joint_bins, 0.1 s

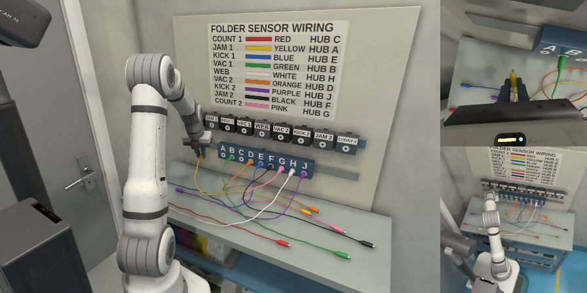R joints -27 18 109 -3 32 7, 560 243 149, 33 13 -94, 38 -93 0, 13. Torso joints 464. Base. Camera -228 -434 671, 73 53 -43, 58 -82 -3

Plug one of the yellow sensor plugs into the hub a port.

132 130 125 124 130 139 1 128 128 128 128
